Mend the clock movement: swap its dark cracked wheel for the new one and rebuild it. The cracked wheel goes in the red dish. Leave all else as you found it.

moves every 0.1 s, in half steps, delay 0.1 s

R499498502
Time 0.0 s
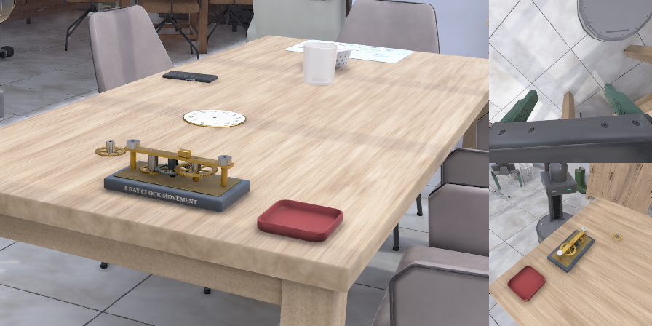C519 R413599508500600500448500585110e351479541

B500499502
B500495508
B501489516
B502483523
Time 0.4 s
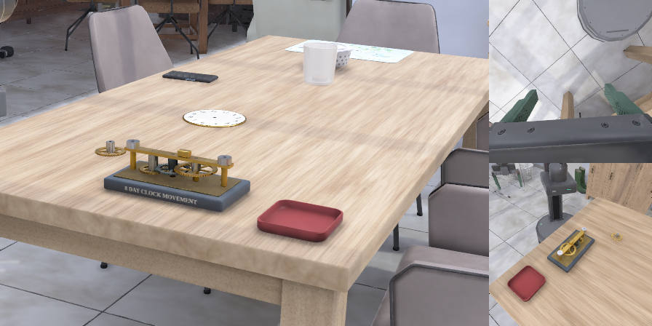C519 R414598509500600500447500585110e352479541

B502479531
B502474538
B503469545
B504465552
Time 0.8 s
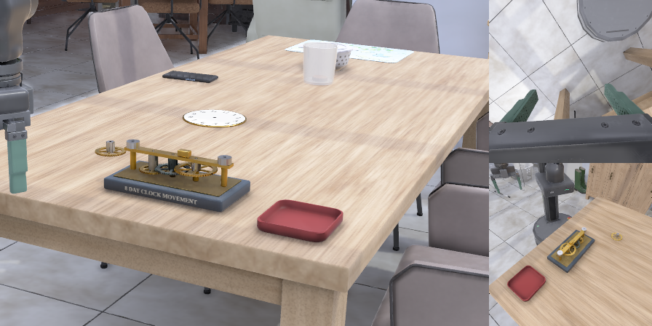C519 R423598513500600500439500579110e357479539

B505461558
R499500502 B506458563
B506454568
B506451573
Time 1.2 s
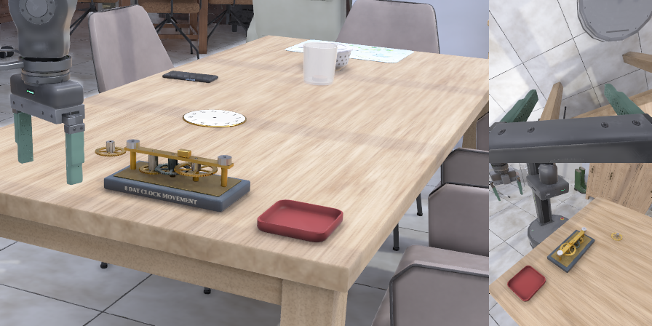C519 R438599523500600500425500567110e368479536

B507449576
B508447579
B508446581
B508445583
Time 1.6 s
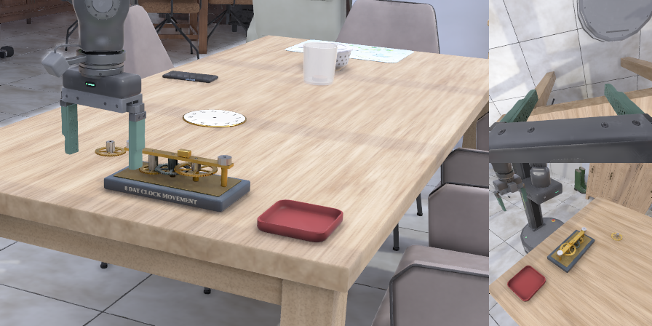C519 R454599540500600500412500548110e382479536

B508444583
B508444583
B508445583
B508446581
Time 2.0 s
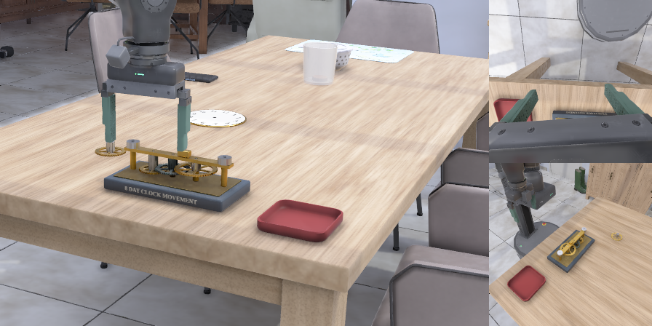C519 R466599561500600500403500524110e398479540

B507447579
B506448576
B506451572
B506455567
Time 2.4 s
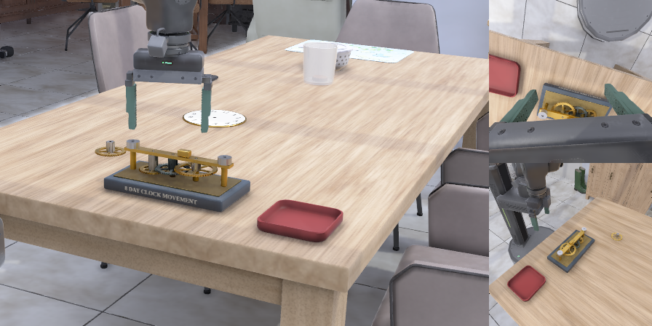C519 R472598583500600500400500500110e411479546

B506459562
B505462557
B503465551
B503469545
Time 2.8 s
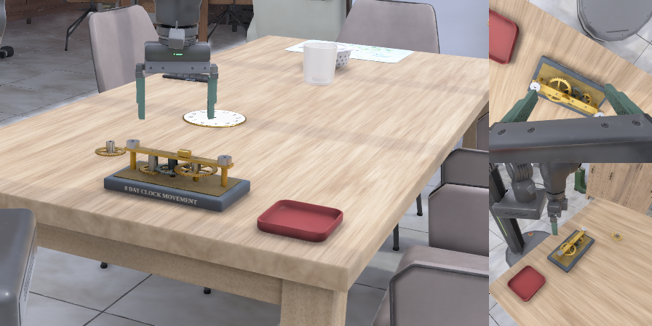C519 R474598601500600500402500482110e421479555

B503474538
B502480530
B501485523
B501490516
